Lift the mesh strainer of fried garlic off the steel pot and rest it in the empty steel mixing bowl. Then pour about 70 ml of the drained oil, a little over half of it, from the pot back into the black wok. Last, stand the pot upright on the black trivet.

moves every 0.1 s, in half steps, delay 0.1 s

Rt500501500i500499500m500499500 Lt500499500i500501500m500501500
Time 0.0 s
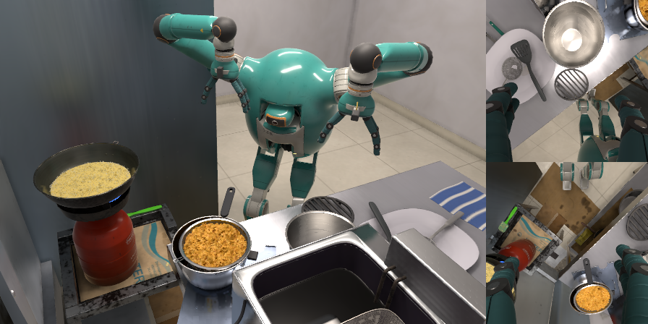C533 R487632541500600500594500467126t500425646i512574647m488574647e436586594 L574631481500600500406500534126t500575645i512426647m488426647e627589531

R498500499500498500500t500509500i500491500m500491500 L496502501498500499500t500491500i500509500m500509500
R496502499499496502500t500512500i500488500m500488500 L487506501496500501500t500488500i500512500m500512500
R491502495499492504500t500511500i500489500m500489500 L477510502491498504500t500489500i500511500m500511500
R486504492496486507500t500508499i500490499m500490499 L466516503486498505500t500491500i500511500m500511500
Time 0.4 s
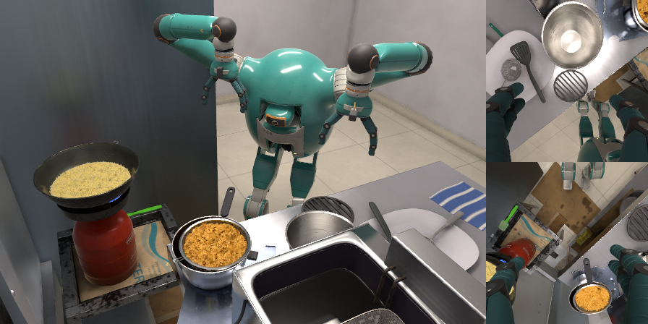C533 R486632541498600500595502470109t500436646i512562647m488562647e436586593 L571632481499600497406500533110t500564646i512437647m488437647e627589531

R480506490495480509500t500507500i500489500m500489500 L451522505480498505500t500493500i500511500m500511500
R472508488495474511500t500506500i500489500m500489500 L434528507476496506500t500494500i500511500m500511500
R469508485494470513500t500506500i500488500m500488500 L421534507471494507500t500494500i500511500m500511500
R467510483494468515500t500507500i500489500m500489500 L415538508469494508500t500494500i500511500m500511500e475488499
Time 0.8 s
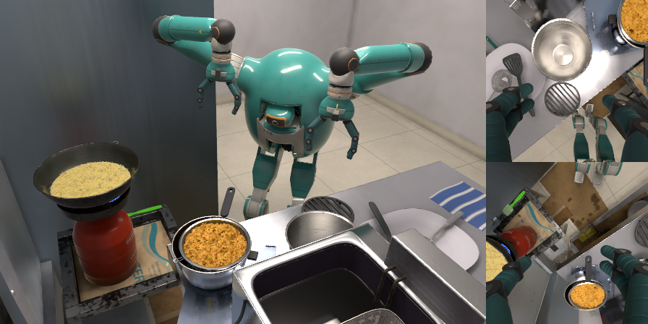C533 R480633538491599495599509488089t500444646i512550647m488550647e434588593 L558638482496598479405502530089t500556646i512450647m488450647e625588530

R465510482494468515500t500508500i500489500m500489500 L410540511466496509500t500493500i500511500m500511500e466486497
R463510484494466515500t500508500i500488500m500488500 L408542510464496511500t500492500i500511500m500511500e454486494
R463510484491466516500t500508500i500488500m500488500 L404544511464496511500t500491500i500512500m500512500
R465510482491466516500t500509500i500488500m500488500 L404546511464494511500t500491500i500510500m500510500
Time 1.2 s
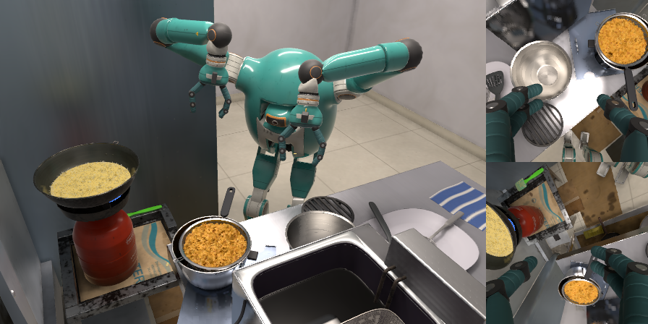C533 R472635534482597487597520512067t500453646i512536647m488536647e432590595 L538647484490589455403503526068t500547646i512462647m488462647e615585529

R465510482494466515500t500509500i500495500m500495500 L406546510464494509500t500491500i500505500m500505500
R463510484494466515500t500510500i500495500m500495500 L411542509466496509500t500491500i500504500m500504500
R463510484492468514500t500512500e484508521 L410542511466496509500i500501500m500501500e395506498
R465510484491468516500t500502499i500496499m500496499 L406546512464494511500t500494499i500507499m500507499e381514503
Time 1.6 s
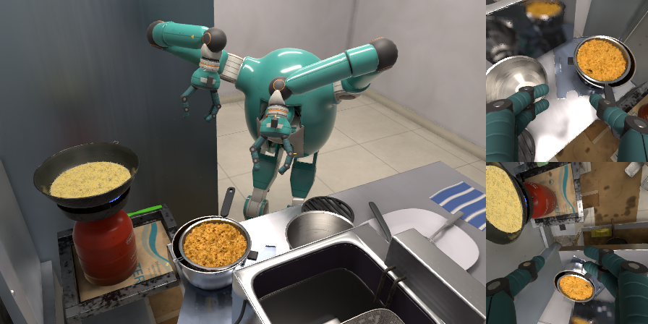C533 R464638530476594477588531535048t500464646i512529647m488529647e428593598 L518657485488573433402503521052t500537646i512469647m488469647e594585527

R465510484493466517500t500510498i500490498m500490498 L406546510464494511500i500501500m500501500
R463510484494466515500t500502500i500498500m500498500 L411546509464494511500t500494499i500505499m500505499
R463510484494466515500t500511498i500495499m500495499 L424548504466496509500t500497500i500498500m500498500
R465510484492466514500t500501501i500505501m500504501 L437548502469496508500
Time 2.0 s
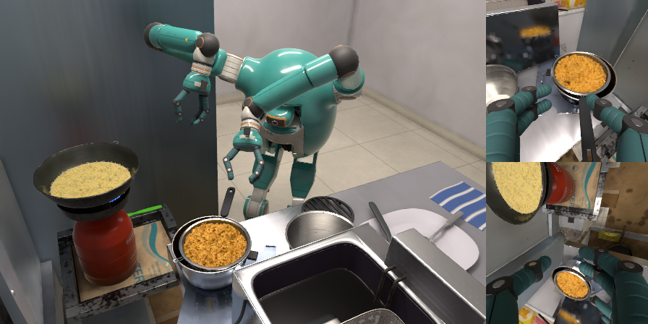C533 R456640526472590466572543554036t500471645i512524646m488524646e424596603 L499667486486552416401501517043t500532645i512472646m488472646e568594529

R465510484492466514500 L451546497473498507500
R463510484494466515500i500504501 L464546494476498506500
R463508484494468515500 L477540492481498503500
R467508485492470514500 L489534493485500502500e467536508
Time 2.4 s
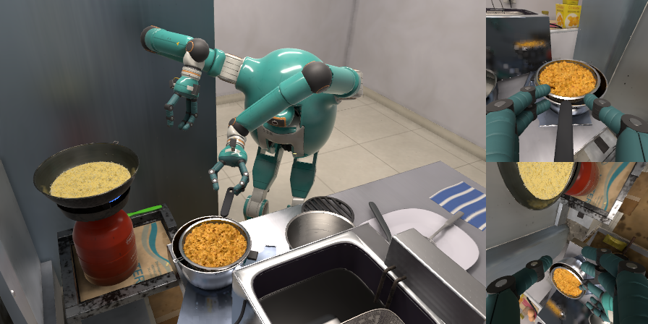C533 R448642522473585454552553568039t500471646i512528647m488527647e420600609 L491676485486536408401500515045t500532645i512470646m488470646e554606531

R472508488494474513500m500501500 L497524495489500501500e480524505
R478506490495480509500 L499516496494500500500e489514503
R483506493496486505500 L501510496
R489502495496490505500
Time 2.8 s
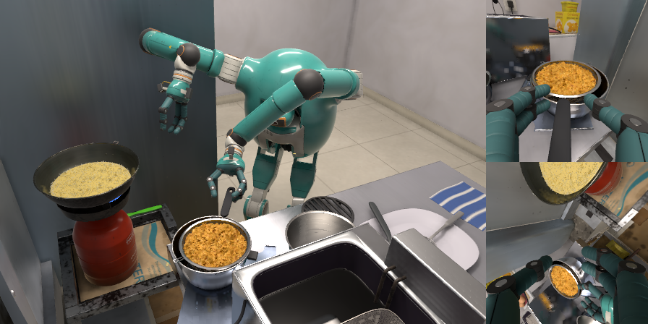C533 R443643520475581447536558573039t500471646i512528647m488528647e417603613 L490679484486530406401500515045t500532645i512470646m488470646e551610532

hold
R498500499500498500500 L500500500499500502500
hold
hold
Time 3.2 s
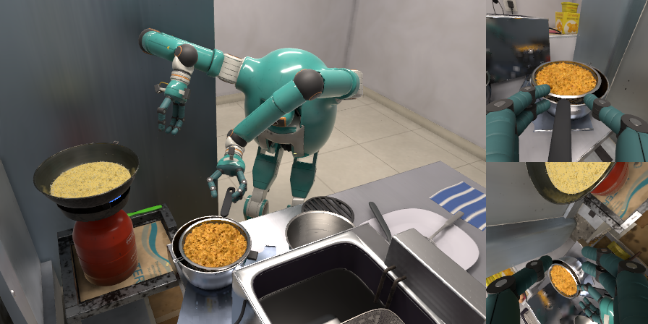C533 R443643520476581446533559573039t500471646i512528647m488528647e417603614 L490679484486530406401500515045t500532645i512470646m488470646e551610531

hold
L501504498
L500510494
L501518488
L500524484
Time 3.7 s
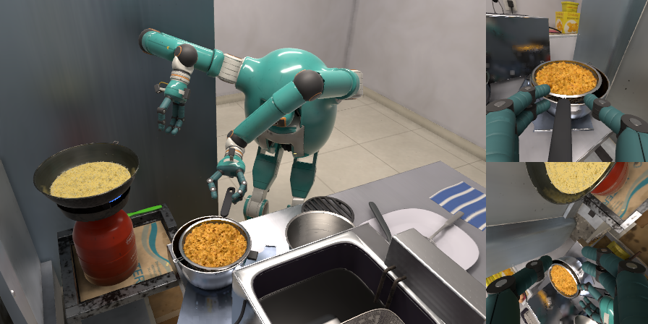C533 R443643520476581446534559573039t500471646i512528647m488528647e417603614 L490681483486530406401500515045t500532645i512470646m488470646e551612531

L500530484500502500500
L502532486
L500530492
L501524496
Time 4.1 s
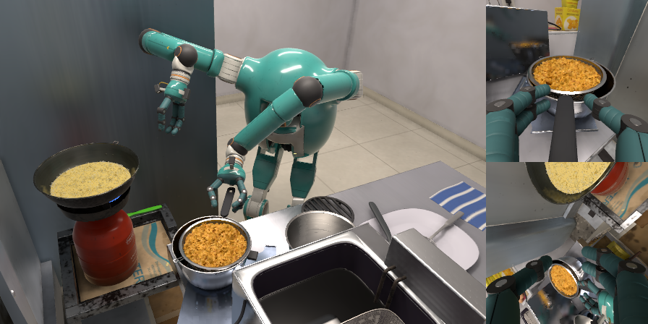C533 R443643520476581446534559573039t500471646i512528647m488528647e417603614 L490687479485530406401500516045t500532645i512470646m488470646e550617530

L501516498
L501508498
L500504500
hold
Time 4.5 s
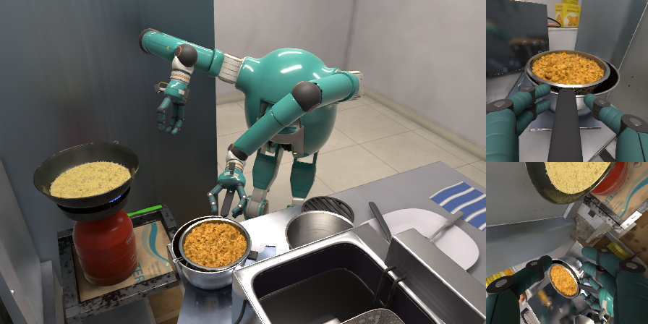C533 R443643520476581446534559573039t500471646i512528647m488528647e417603614 L490690479485530406401500516045t500532645i512470646m488470646e550619529

Lt500495500i500505500m500505500
hold
Lt500495500
Lt500495500i500505500m500505500
Lt500495500i500505500m500505500
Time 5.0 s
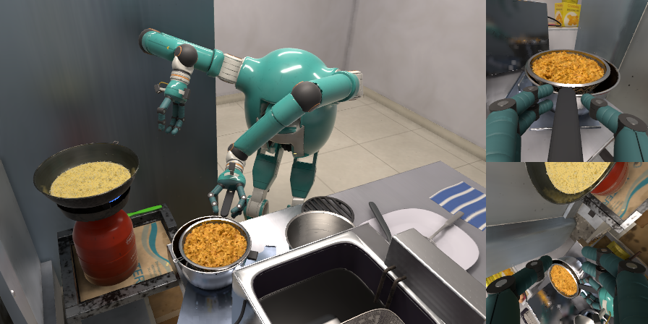C533 R443643520476581446534559573039t500471646i512528647m488528647e417603614 L490690479485531406401500516035t500527645i512474646m488474646e550619529

Lt500495500
Lt500495500i500505500m500505500
Lt500495500i500505500m500505500
Lt500495500
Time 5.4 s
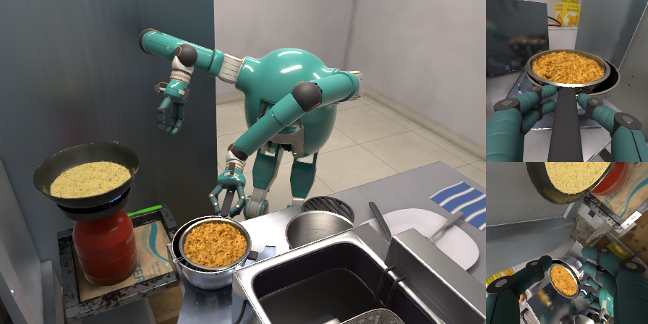C533 R443643520476581446534559573039t500471646i512528647m488528647e417603614 L490690479485531406401500516024t500521645i512480646m488480646e550619529

Lt500501500i500505500m500505500
Lt500501500i500505500m500505500
Li500500499m500505500
Li500499500m500505500
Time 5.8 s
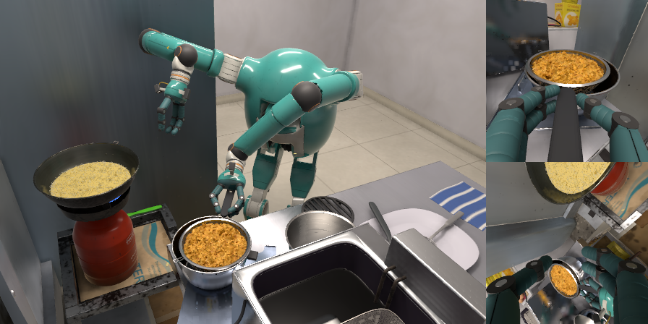C533 R443643520476581446534559573039t500471646i512528647m488528647e417603614 L491690479485530406401500516019t500520646i512483647m488485647e550619529

Lm500505500
Lm500505500
Lm500505500
Lm500505500
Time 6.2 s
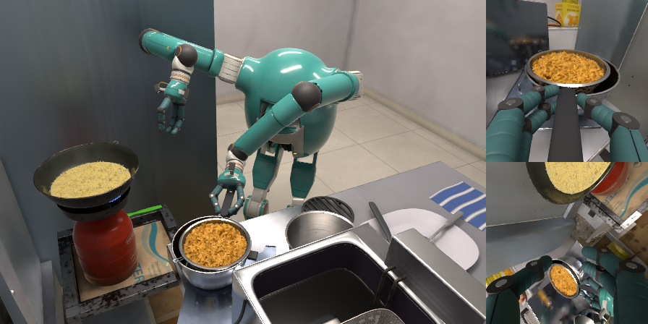C533 R443643520476581446534559573039t500471646i512528647m488528647e417603614 L490690479485531406401500516017t500520646i512482647m488490647e550619529

Lt500499500i500501500m500501500
Lt500492497i500507498m500505497
Lt500487496i500510497m500508496
Lt500487495i500511496m500509496
L500500500t500486495i500512496m500508497
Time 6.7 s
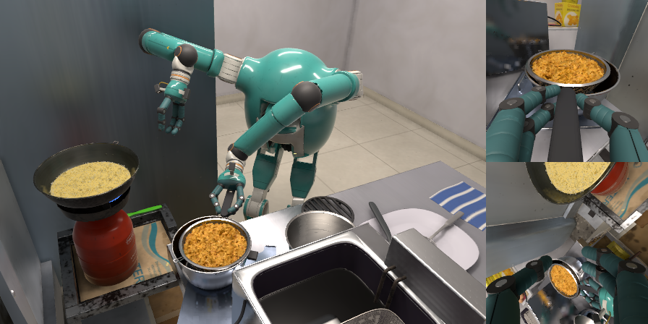C533 R443643520476581446534559573039t500471646i512528647m488528647e417603614 L490690479485531406401500516011t500518645i512484647m488495645e550619529

Lt500484494i500514495m500507497
Lt500484493
Lt500483492i500515494m500507497
L500498500t500482492m500510495
L500494500
L502486501t500480491i500515494m500512494
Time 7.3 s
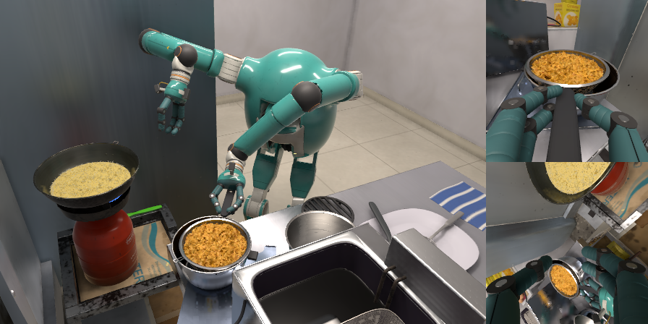C533 R443643520476581446534559573039t500471646i512528647m488528647e417603614 L490690479485531406401500516008t500516645i512486645m488497644e550619529

L500472500t500478489i500516493m500513493
L500458500
L500444500i500517493m500514493
L500432500
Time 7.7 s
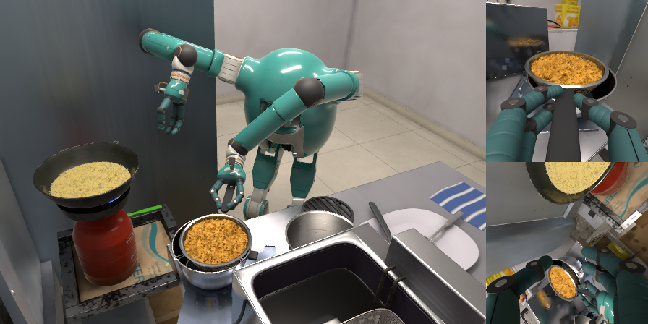C533 R443643520476581446534559573039t500471646i512528647m488528647e417603614 L491683479485532407401500516007t500516644i512486646m488498644e553613529

L498422499e511446513
L500424500
L500432500
L500448500
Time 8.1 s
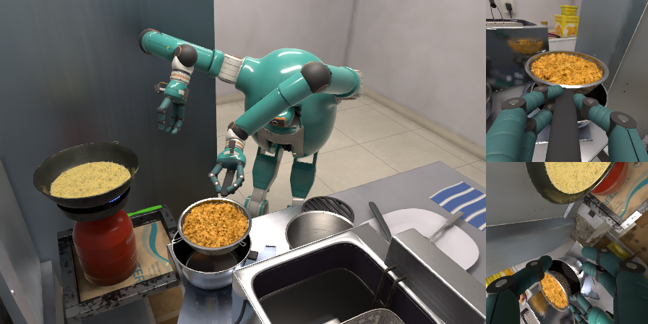C533 R443643520476581446534559573039t500471646i512528647m488528647e417603614 L490668479485532407401500516007t500516644i512486646m488498644e557602531

L500464500
L500480500
L500492500494500500500
L500496500492500500500
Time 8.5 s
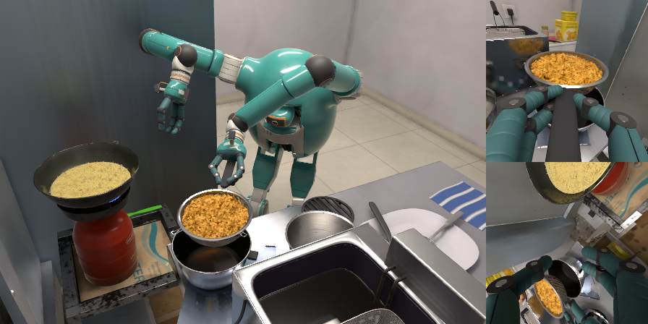C533 R443643520476581446534559573039t500471646i512528647m488528647e417603614 L490663479485532406401500516007t500516644i512486646m488498644e558599532

hold
L499498502
L503498503493498502500
L510498503493496502500
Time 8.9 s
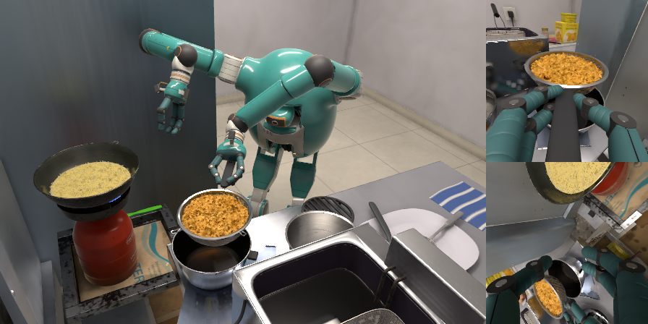C533 R443643520476581446534559573039t500471646i512528647m488528647e417603614 L491663479485531406401500515007t500516644i512486646m488498644e557599532

L519500505493492502500
L529502508495490503500
L539502511495486503500i500518492m500513494
L547500511495480503500
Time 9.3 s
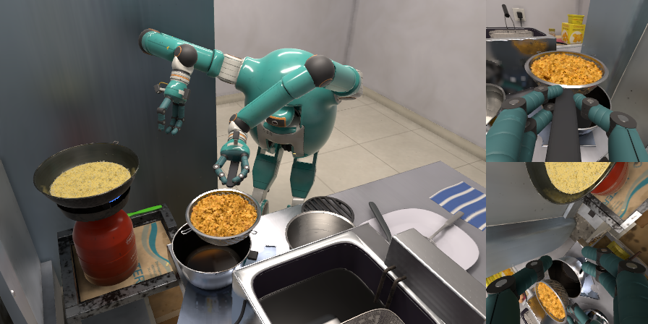C533 R443643520476581446534559573039t500471646i512528647m488528647e417603614 L497664481492530405400499508007t500516644i512486646m488498644e558599531

L559502512493476502500e501494502
L571504513493472502500e504496499
L577502513495468503500e509496496
L578502511495468503500e512496495
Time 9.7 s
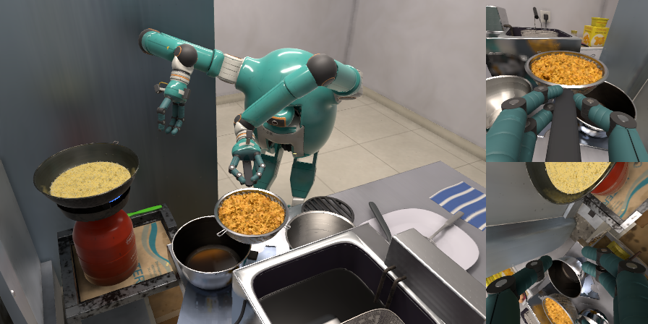C533 R443643520476581446534559573039t500471646i512528647m488528647e417603614 L512665483511529405401497488007t500516644i512486646m488498644e560598531

L576502510494470500500e512496495
L575500508494470498500e510502492
L571502507496470499500e513502491
L567504504496472499500e515502490
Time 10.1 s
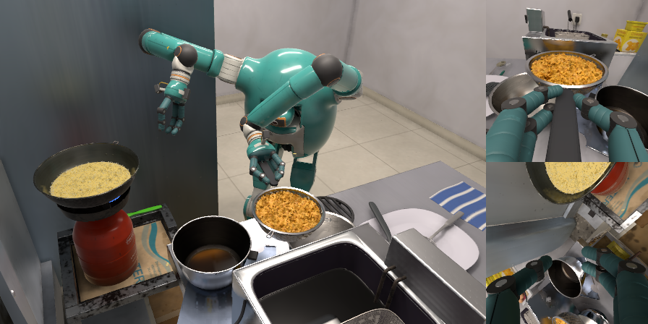C533 R443643520476581446534559573039t500471646i512528647m488528647e417603614 L529665485531529410406496466007t500516644i512486646m488498644e564598529

L563508503496476499500e515504490
L557514503494478498500
L545524502494482498500
L531532500494488498500
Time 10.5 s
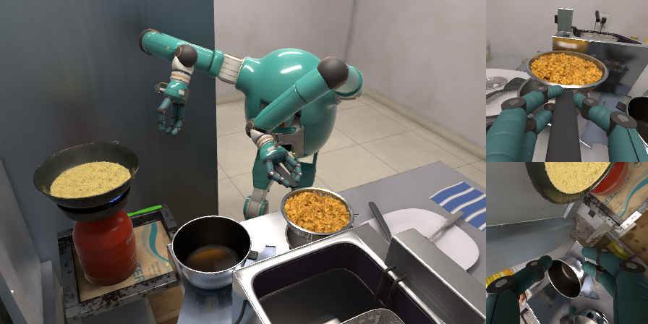C533 R443643520476581446534559573039t500471646i512528647m488528647e417603614 L541669485545529416412495452006t500516644i512487646m488498644e567600526

L520536501497492497500
L510536503t500481491i500501501m500518491
L502532501i500502500m500516492
L498526499495500495500
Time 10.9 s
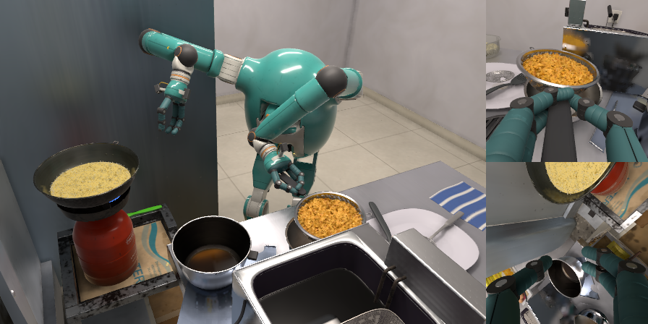C533 R443643520476581446534559573039t500471646i512528647m488528647e417603614 L544677486548529417414496449000t500509643i512500641m488496645e566606524

L500520500t500483491i500504498m500517492
L499512502
L499506502
hold
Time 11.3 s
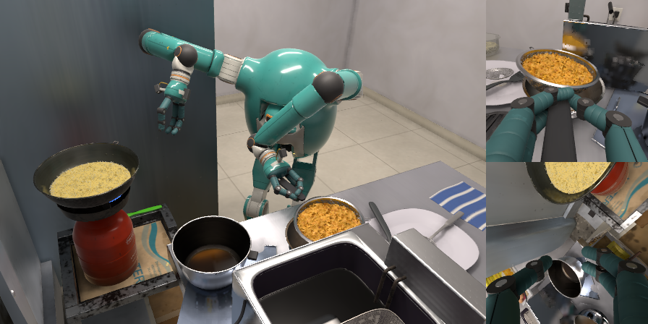C533 R443643520476581446534559573039t500471646i512528647m488528647e417603614 L544680486548529417414496449000t500509643i512501640m488496645e564609524

hold
hold
hold
L500500500
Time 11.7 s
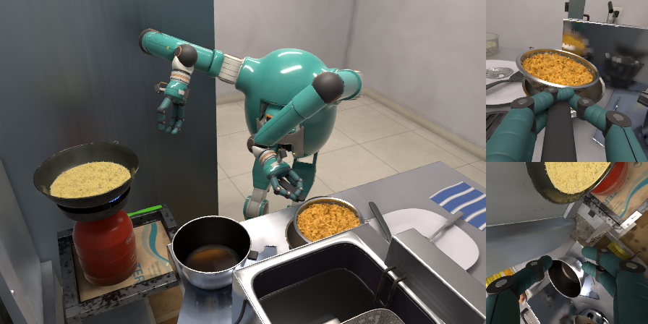C533 R443643520476581446534559573039t500471646i512528647m488528647e417603614 L544681485548529417414496449000t500509643i512501640m488496645e564609523

L499504498494500498500
L497510495493500502500
L493516494492500506500
L493520494490500506500
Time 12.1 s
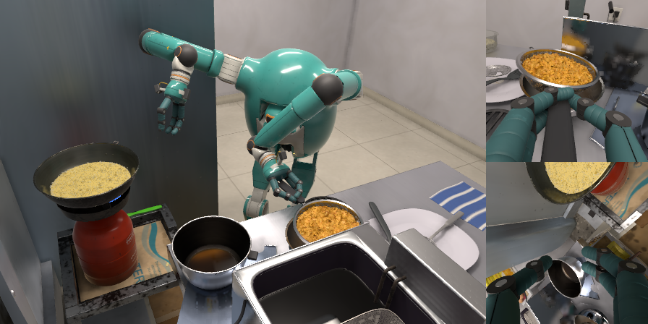C533 R443643520476581446534559573039t500471646i512528647m488528647e417603614 L543683484547529417415492449000t500509643i512501640m488496645e564611523

L494522492490500506500
L493518494490500506500
L495516496491500504500
L499514498
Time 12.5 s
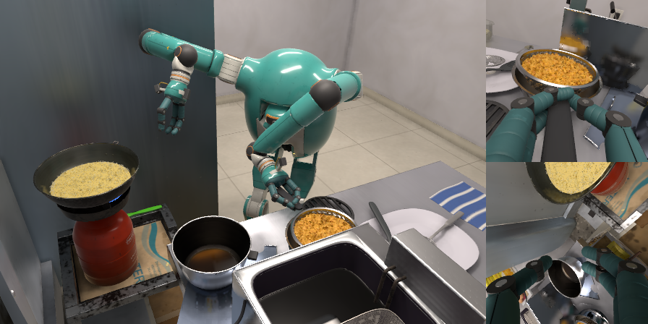C533 R443643520476581446534559573039t500471646i512528647m488528647e417603614 L542688483546528416415485449000t500508643i512501640m488496645e563615522

L501512498
L500510500
L499510502
L499506502
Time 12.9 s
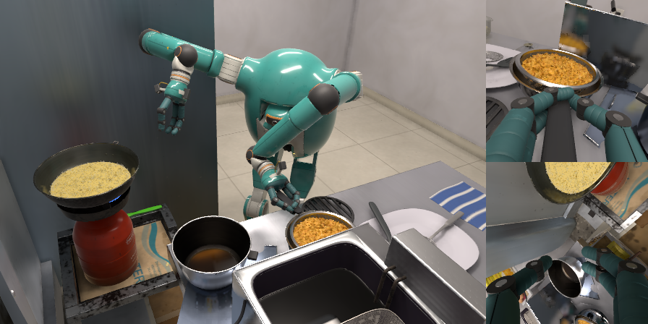C533 R443643520476581446534559573039t500471646i512528647m488528647e417603614 L542691483546528416415484449000t500508643i512501640m488496645e562618522

L499502502
hold
hold
hold
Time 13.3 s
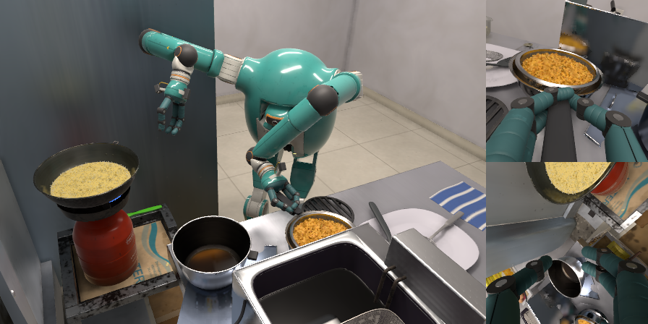C533 R443643520476581446534559573039t500471646i512528647m488528647e417603614 L542691483546527415415484449000t500508643i512501640m488496645e561618522

hold
L500502500502500501500i500504499m500518492
Lt500490494i500498501m500510495
Lt500508500i500482505m500491500
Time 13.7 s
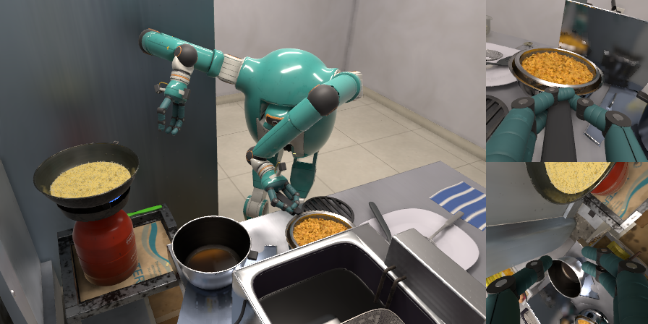C533 R443643520476581446534559573039t500471646i512528647m488528647e417603614 L542691483546529416415484449000t500508643i512502640m488496645e562618522

Lt500520503i500470507m500474502
Lt500523503i500470506m500476501
L502502501t500521503i500471505m500478501
Lt500511501i500473502m500481499
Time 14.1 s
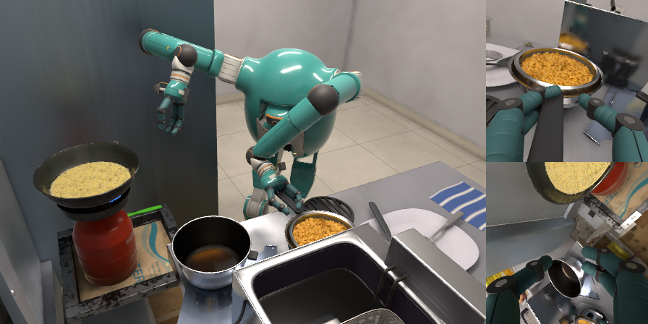C533 R443643520476581446534559573039t500471646i512528647m488528647e417603614 L541691483545528415415485449036t500529645i512479645m488474646e562618522

Li500475500m500484499
Li500479500m500488499
Li500493500m500496500
Li500507501m500505501
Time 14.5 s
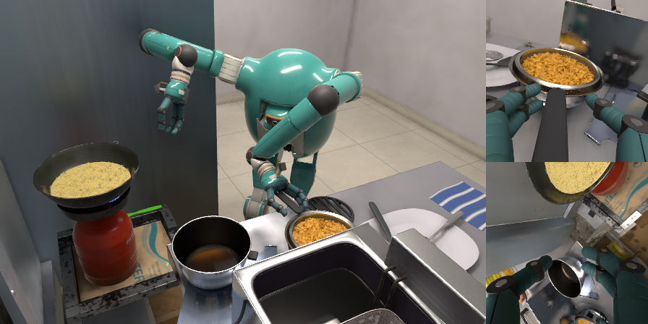C533 R443643520476581446534559573039t500471646i512528647m488528647e417603614 L542691483546528416415485449061t500534646i512455646m488458646e562618522

Li500512500m500508501
Lm500508501
hold
hold
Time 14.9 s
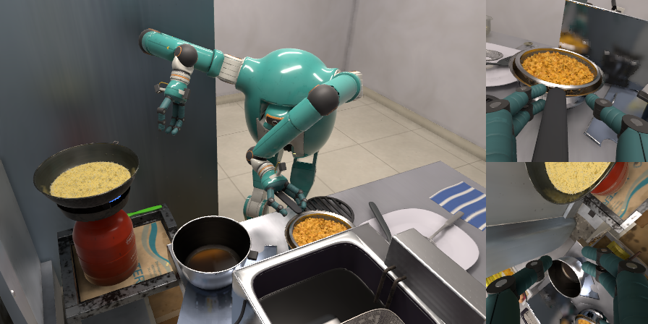C533 R443643520476581446534559573039t500471646i512528647m488528647e417603614 L542691483546528416415485449051t500534646i512466646m488466647e562618522

R502502499 L502500501m500501500
R505504495 L504498501
R513508491 L503490503501502498500
R519512484e508494479 L505484505504502499500
